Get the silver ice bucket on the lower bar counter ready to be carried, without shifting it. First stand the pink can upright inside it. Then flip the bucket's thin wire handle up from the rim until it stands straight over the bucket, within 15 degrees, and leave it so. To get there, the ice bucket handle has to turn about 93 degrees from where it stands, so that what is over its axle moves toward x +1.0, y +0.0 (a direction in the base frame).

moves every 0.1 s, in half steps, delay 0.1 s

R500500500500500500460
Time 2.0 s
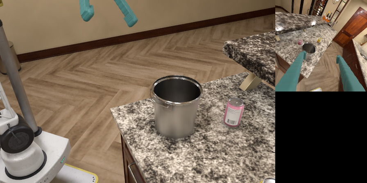C535 R475580473537562431435464433190e341532461

R512504497500500502460
R532512493503498506460
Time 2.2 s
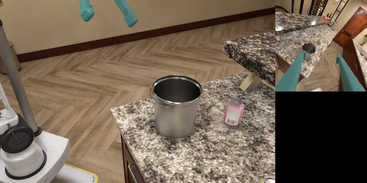C535 R476580472537562431435463433190e341532462

R555522489505496510500
R575530485507494511500
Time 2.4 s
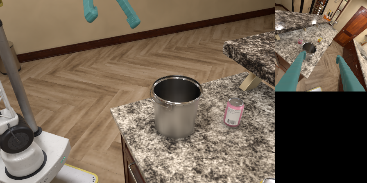C535 R481582471534565432437462432187e344532465

R591534484509492513460
R597534481509492513460
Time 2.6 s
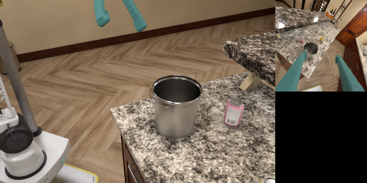C535 R490586469532570435441461429170e350532468

R599534481511490511460
R601534481511490509460
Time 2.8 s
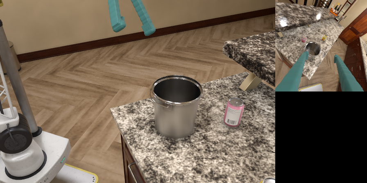C535 R501589467529574440445461426152e357532472

R601532479511490507460
R601534481511490507462
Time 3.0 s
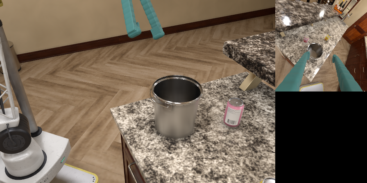C535 R511593465528578444449463423134e366533474

R599532479511490507500
R601532479510490505500
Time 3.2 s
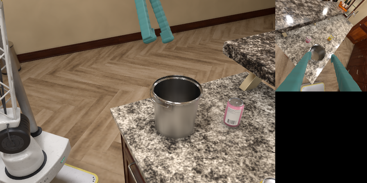C535 R521596463526582449453465419116e375534476

R601534479512492503500
R599536479512492503500
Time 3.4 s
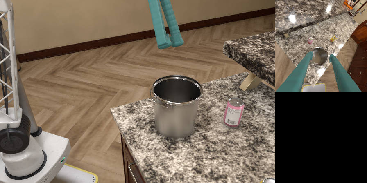C535 R532600461525585454455468416105e384536476

R599540479512492503500
R597542479514492501500
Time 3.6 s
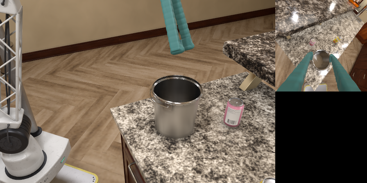C535 R542604458524588459458471414105e394539476

R595544480514492499500
R592548478514492497500
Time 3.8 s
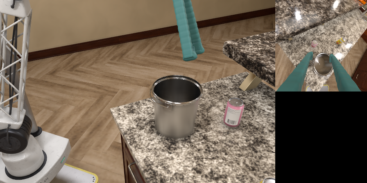C535 R552609456524590465461476411105e403541474

R589554480516492497500
R584558478516492495500
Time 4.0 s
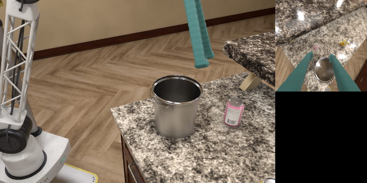C535 R562614454525592471463481409105e410544472

R581568481515492493500
R573574481515494491500
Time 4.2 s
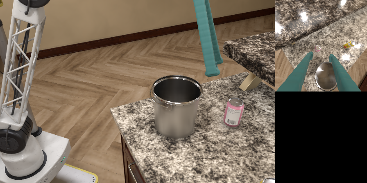C535 R571621452527593477465487407105e416546469

R561578483515496489500
R547576486513496489500
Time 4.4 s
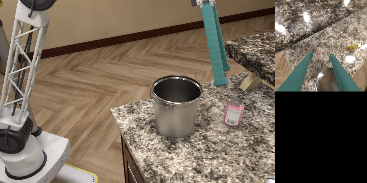C535 R578630450530594482466493406105e418547467

R531566489509496489500
R521552492507498491500
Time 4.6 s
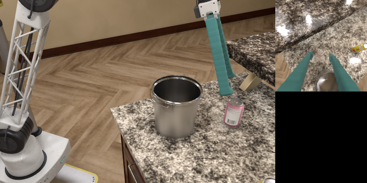C535 R582637448533593486467497406105e418547465

R508528497503498494500
R502512498
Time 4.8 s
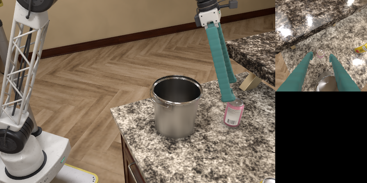C535 R583641448535593488468500405105e417547464

hold
hold
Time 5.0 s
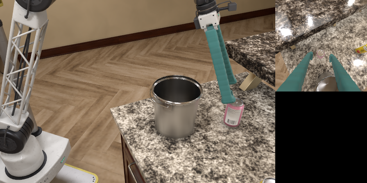C535 R583641448535593488468500405105e417547464

hold
R508516501500500500483
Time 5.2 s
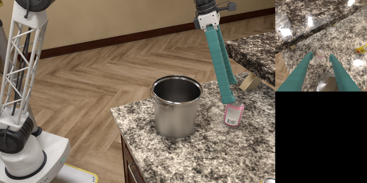C535 R583641448536593488468500405105e416547464

R516534501
R526556500
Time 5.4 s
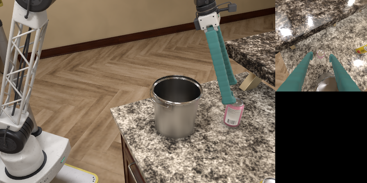C535 R584645448535593488468500405105e418547464

R528564498502500500500
R530568493
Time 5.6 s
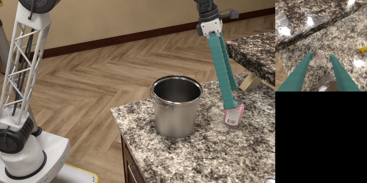C535 R587651448535593488468500405101e422549464

R523562492
R518548494
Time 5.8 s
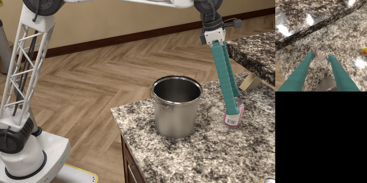C535 R590658447535593489468500405088e425550463

R514534495
R506514497
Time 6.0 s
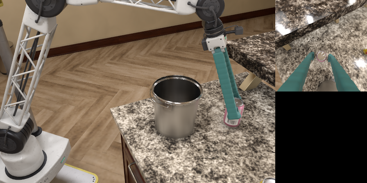C535 R592662446535593489468500405088e426551463

hold
R498500500
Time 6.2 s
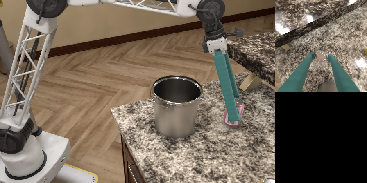C535 R592663446535593489468501405088e427551463

hold
hold
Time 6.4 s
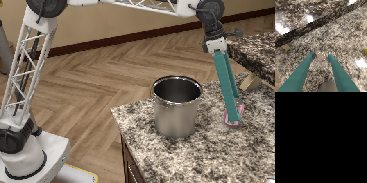C535 R592663446535593489468501405088e426551463

R500498500500500500467
hold
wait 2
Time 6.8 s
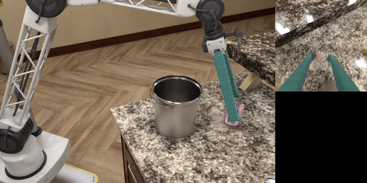C535 R592663446535593489468501405088e426551463

hold
hold
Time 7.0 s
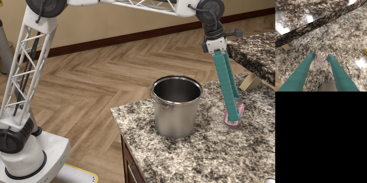C535 R592663446535593489468500405075e426551463

hold
R500500500
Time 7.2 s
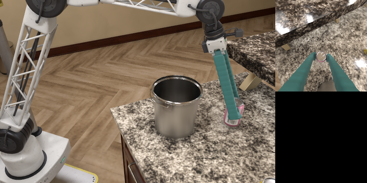C535 R592663446535593488468500405066e426551463

hold
hold
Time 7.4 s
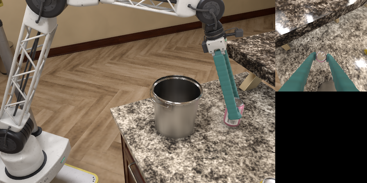C535 R592663446535593489468500405065e426551463

hold
hold
